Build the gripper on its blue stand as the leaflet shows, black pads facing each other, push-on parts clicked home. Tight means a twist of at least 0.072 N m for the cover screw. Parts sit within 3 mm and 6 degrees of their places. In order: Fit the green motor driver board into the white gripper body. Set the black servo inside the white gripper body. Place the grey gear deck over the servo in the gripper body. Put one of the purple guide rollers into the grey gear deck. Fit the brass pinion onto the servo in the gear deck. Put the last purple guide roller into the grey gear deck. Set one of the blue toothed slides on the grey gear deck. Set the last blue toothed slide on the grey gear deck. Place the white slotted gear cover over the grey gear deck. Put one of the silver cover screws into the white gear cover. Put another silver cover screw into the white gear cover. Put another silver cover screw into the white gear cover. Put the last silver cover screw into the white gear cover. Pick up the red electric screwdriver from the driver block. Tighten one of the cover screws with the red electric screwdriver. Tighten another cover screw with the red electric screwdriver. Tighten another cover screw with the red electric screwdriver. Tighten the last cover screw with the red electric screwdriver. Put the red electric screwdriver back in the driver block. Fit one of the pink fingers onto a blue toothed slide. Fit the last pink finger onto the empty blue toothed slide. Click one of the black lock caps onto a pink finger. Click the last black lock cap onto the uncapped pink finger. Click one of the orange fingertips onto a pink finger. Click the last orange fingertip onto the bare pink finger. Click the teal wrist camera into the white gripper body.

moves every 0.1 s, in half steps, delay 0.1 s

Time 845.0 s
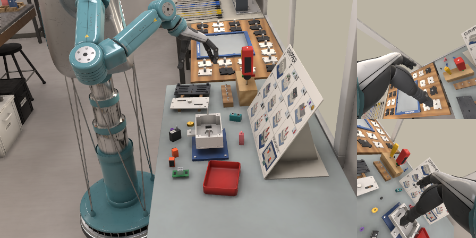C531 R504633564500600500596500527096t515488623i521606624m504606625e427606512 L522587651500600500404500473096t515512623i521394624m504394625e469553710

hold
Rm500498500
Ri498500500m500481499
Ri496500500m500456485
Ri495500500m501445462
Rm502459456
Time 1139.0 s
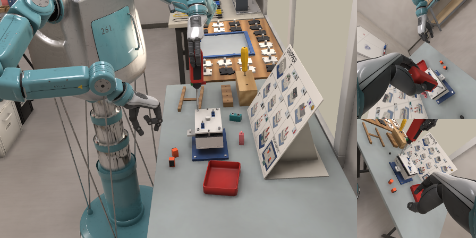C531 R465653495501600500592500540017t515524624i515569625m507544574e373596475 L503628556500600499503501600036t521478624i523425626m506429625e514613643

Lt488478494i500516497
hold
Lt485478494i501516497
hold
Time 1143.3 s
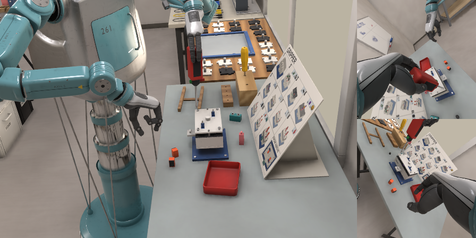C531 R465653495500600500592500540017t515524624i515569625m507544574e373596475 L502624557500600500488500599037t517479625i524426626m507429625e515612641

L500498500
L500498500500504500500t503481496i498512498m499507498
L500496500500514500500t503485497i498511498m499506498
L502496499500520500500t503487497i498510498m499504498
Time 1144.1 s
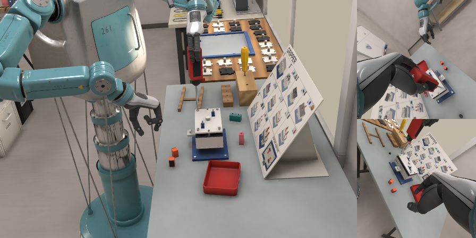C531 R465653495500600500592500540017t515524624i515569625m507544574e373596475 L502624557500600500504500600038t520480625i524426626m506429625e516611642

hold
Lt499492499i500507499m500502499
hold
hold
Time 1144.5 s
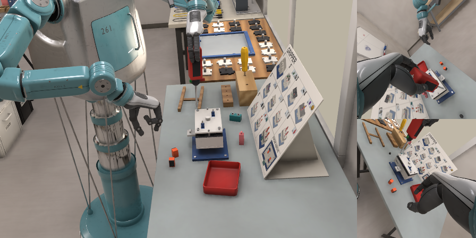C531 R465653495500600500592500540017t515524624i515569625m507544574e373596475 L502624557500600500504500600039t519480624i523426626m506429625e516611642

hold
hold
hold
L501498498
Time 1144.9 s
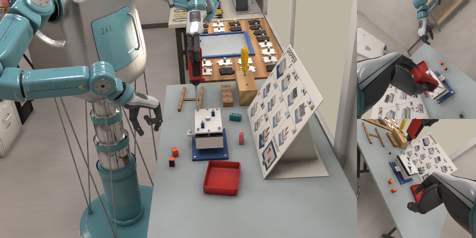C531 R465653495500600500592500540017t515524624i515569625m507544574e373596475 L502624557500600500504500600039t519481625i524426626m506429625e516611642

L503500495
L503504495
L499506498
L500506500
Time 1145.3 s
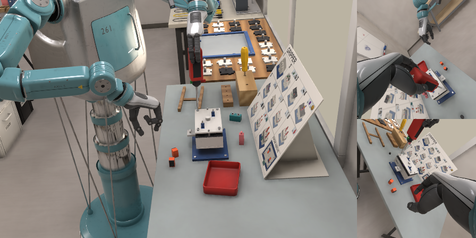C531 R465653495500600500592500540017t515524624i515569625m507544574e373596475 L503625556500600500504500600039t519481625i524426626m506429625e515611641

L501506502
L500506500
L500504500
hold
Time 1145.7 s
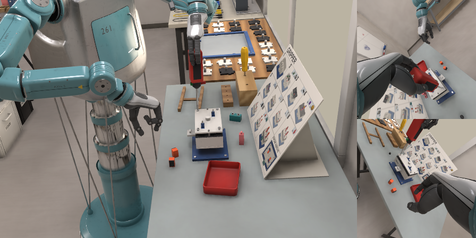C531 R465653495500600500592500540017t515524624i515569625m507544574e373596475 L503626556500600500504500600039t519481625i524426626m506429625e515612642

hold
L498504501t502486497i499509498m500504499
L498508501t502478495i498513497m499507498
L500510500t503475494i498514497m499509498
L500512500
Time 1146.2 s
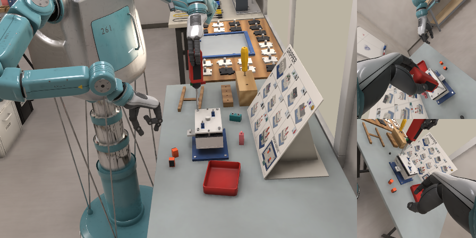C531 R464653495501600500592500540017t515524624i515569625m507544574e373596475 L502627556500600500504500600037t519480624i523426626m506429625e515612642

L501512502
L501514502i499515497m500507498
hold
hold
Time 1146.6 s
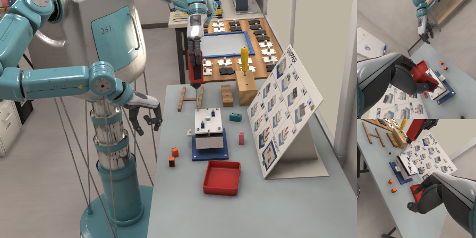C531 R464653495501600500592500540017t515524624i515569625m507544574e373596475 L503627556500600499504501600036t523480624i522426626m505431625e515613642

hold
Lt493477494m500504498
L496512501
Lt487478494m501502499
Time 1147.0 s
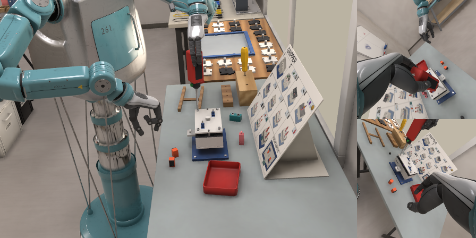C531 R465653495500600500592500540017t515524624i515569625m507544574e373596475 L503627556500600499502501600034t531478624i520425626m505434623e515613642

Lt484478495
L496512501t482478495i503516497m501502500
hold
Lt480478495
L496514501
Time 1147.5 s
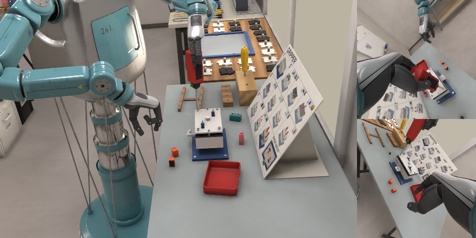C531 R464653495501600500592500540017t515524624i515569625m507544574e373596475 L503627556500600499502501600034t531478624i520425626m506433624e515613642

Lt478478494
hold
hold
hold
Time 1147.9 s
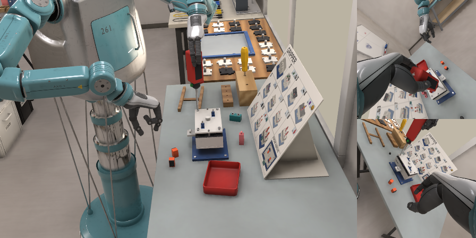C531 R464653495501600500592500540017t515524624i515569625m507544574e373596475 L503627556500600499501501600035t529478624i521425626m506433624e515613642

L498512501
L499504502502498501500
L499496502502488501500
L499488502500482500500
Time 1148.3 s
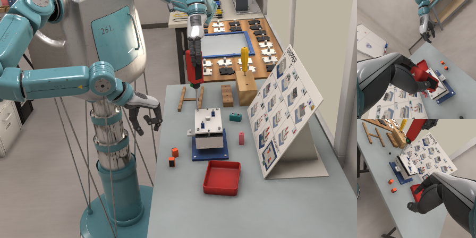C531 R464653495501600500592500540017t515524624i515569625m507544574e373596475 L503627556500600500499500600035t528478624i521424626m506432624e515613642

L499484502499480498500t481477494i502517497
L498480501500482500500
L500478500500482500500
L500478500498482499500t496478493i499517496m500509496
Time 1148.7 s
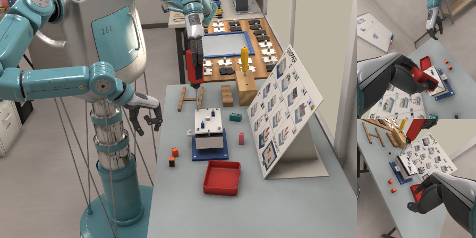C531 R465653495500600500592500540017t515524624i515569625m507544574e373596475 L502626556500600501480499598037t521479625i523424626m506429625e514613640

L500476500498482499500
L498476501498482501500
L497490503502480501500
hold
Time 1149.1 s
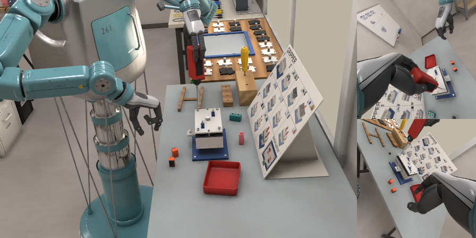C531 R464653495501600500592500540017t515524624i515569625m507544574e373596475 L502623556500600499465501594037t516480624i524427626m506429625e514613638

Lt502476494i499514497
L499500502500500500500
hold
L500500500
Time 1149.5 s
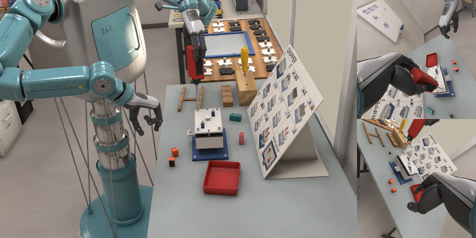C531 R465653495500600500592500540017t515524624i515569625m507544574e373596475 L502623557500600500462500592037t516480624i524427626m506429625e514613638

L501498498t503479495i498513497m500507498
L501482496500504500500t503483497i499511498m500506499
L498466488500508500500t503485497i499509498m500504499
L498462465500516500500t502487498i499508499
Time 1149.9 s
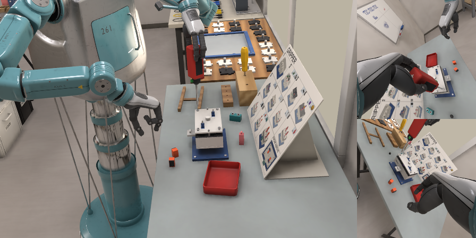C531 R465653495500600500592500540017t515524624i515569625m507544574e373596475 L502621556500600500463500593038t517480624i524427626m506429625e515611635

L498468440500524500500t502488498m499503499
L499476416500530500500t502489498i499507499m499502499
L498486404500534500500t502490498
L496496407500532500500t501491499
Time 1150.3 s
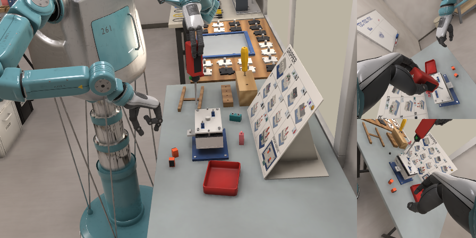C531 R465653495500600500592500540017t515524624i515569625m507544574e373596475 L502615542500600500481499598038t518480624i524426626m506429625e514605622

L498504419498528499500
L500514437498524499500m500502500
L499524456498520501500t501491499i499507499m500501500
L499530477498512501500
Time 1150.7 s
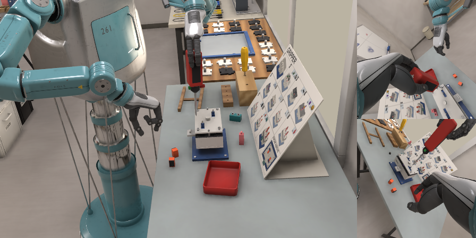C531 R465653495500600500592500540017t515524624i515569625m507544574e373596475 L501617526500600501501499600039t519481625i524426626m506429625e511602612

L500530494
L500518500
Lt500492499
hold
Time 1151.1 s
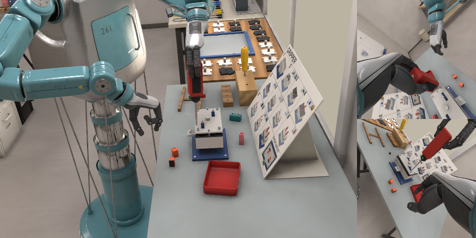C531 R465653495500600500592500540017t515524624i515569625m507544574e373596475 L501622524500600500505500600039t519481625i523426626m506428625e510604613

hold
L506500498
L510502497
L507504496
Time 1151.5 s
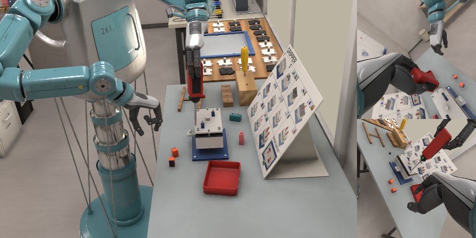C531 R465653495500600500592500540017t515524624i515569625m507544574e373596475 L502623524500600500505500600039t518481625i523426626m506428625e510604613

L503506497
L500508500
L498506501
L498506501
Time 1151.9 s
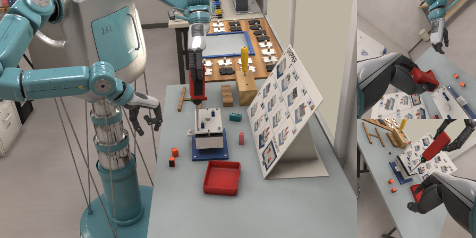C531 R465653495500600500592500540017t515524624i515569625m507544574e373596475 L502624523500600500505500600039t518481625i523426626m506428625e510605613

L500504500
L500502500
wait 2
L500504500t502486497i499509498m500504499
L500508500t502478494i499513497m500508497
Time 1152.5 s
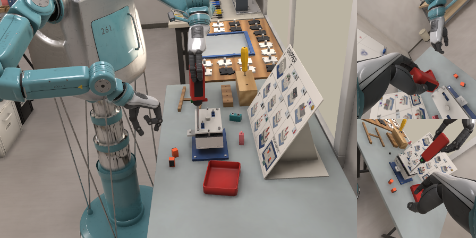C531 R465653495500600500592500540017t515524624i515569625m507544574e373596475 L502625523500600500505500600039t518481625i523426626m506429625e509605613

L500510500t503475493i499514496m500509497
L501512502i499515497
L501512502
L501514502t501477494
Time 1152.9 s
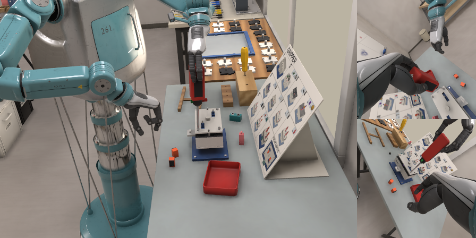C531 R464653495501600500592500540017t515524624i515569625m507544574e373596475 L502626523500600499505501600037t519479624i524426626m506429625e509606613

hold
hold
hold
hold
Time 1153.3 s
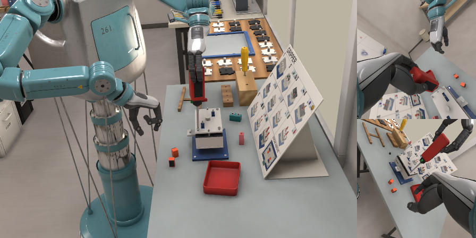C531 R464653495501600500592500540017t515524624i515569625m507544574e373596475 L502626523500600499505501600037t519479624i524426626m506429625e509606613

L501514502
hold
hold
hold
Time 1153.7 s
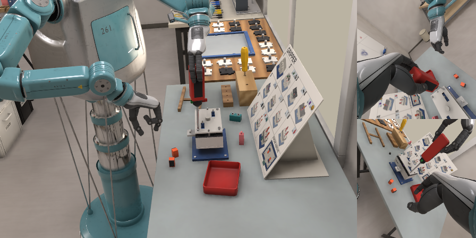C531 R464653495501600500592500540017t515524624i515569625m507544574e373596475 L502626523500600499505501600037t519479624i524426626m506429625e509606613

L501514502
hold
hold
hold
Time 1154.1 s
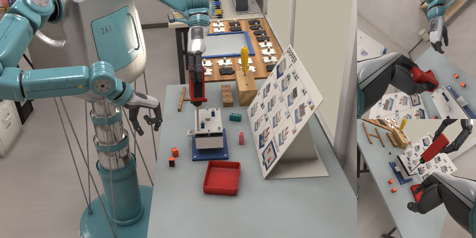C531 R464653495501600500592500540017t515524624i515569625m507544574e373596475 L502626523500600499505501600037t519479624i524426626m506429625e509606613

L502514501
hold
hold
hold
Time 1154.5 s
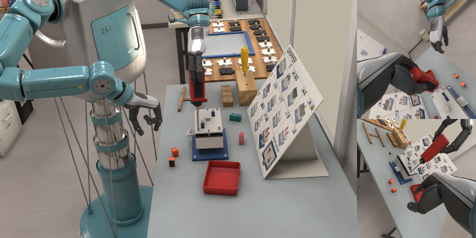C531 R464653495501600500592500540017t515524624i515569625m507544574e373596475 L502626523500600499505501600037t519479624i524426626m506429625e509606613

hold
hold
L501514502
hold
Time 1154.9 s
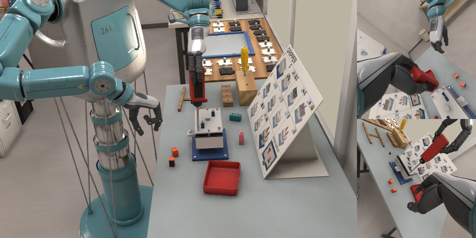C531 R464653495501600500592500540017t515524624i515569625m507544574e373596475 L502626523500600499505501600037t519479624i524426626m506429625e509606613

hold
hold
hold
hold
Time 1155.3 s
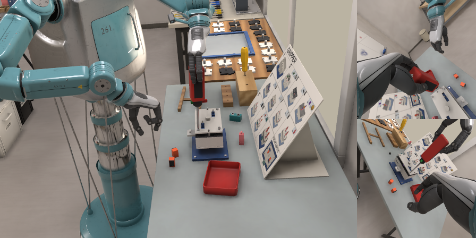C531 R464653495501600500592500540017t515524624i515569625m507544574e373596475 L502626523500600499505501600037t519479624i524426626m506429625e509606613

hold
hold
hold
hold
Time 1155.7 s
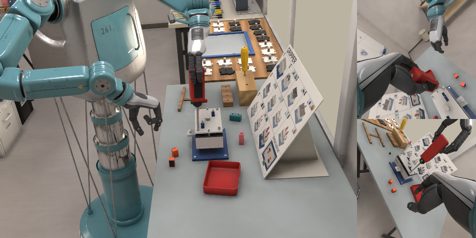C531 R464653495501600500592500540017t515524624i515569625m507544574e373596475 L502627523500600499505501600037t519479624i524426626m506429625e509606613

L501512502
hold
hold
hold
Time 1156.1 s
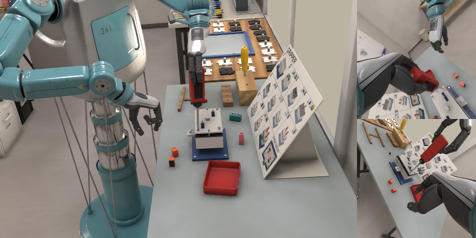C531 R464653495501600500592500540017t515524624i515569625m507544574e373596475 L502627523500600499505501600037t520479624i524426626m506429625e509606613

L501512502
hold
hold
Lt495477494i499517496m500507498
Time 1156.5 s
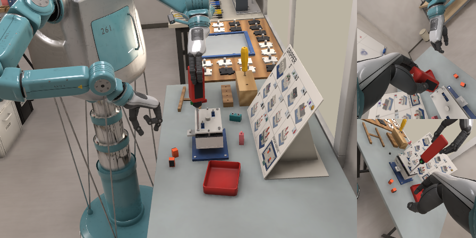C531 R464653495501600500592500540017t515524624i515569625m507544574e373596475 L502627523500600499504501600036t524479624i523425626m506431624e509606613

hold
Lt489478495i500517496m501505499
L499512502
Lt484479495
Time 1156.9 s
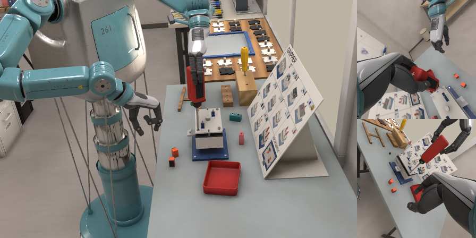C531 R464653495501600500592500540017t515524624i515569625m507544574e373596475 L502627523500600499503501600035t530477624i521424626m506432624e509606613

hold
Lt482479495
Lt481478494
hold
Lt479478494i502517497
hold
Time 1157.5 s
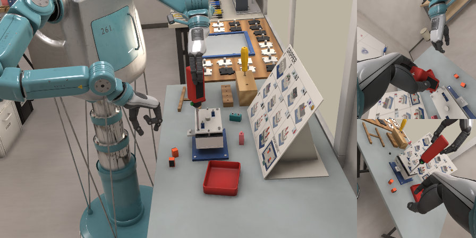C531 R464653495501600500592500540017t515524624i515569625m507544574e373596475 L502627523500600499502501600035t528478624i521424626m506432624e509606613

hold
L501514502
L501512502502504499500
L501502504502496499500
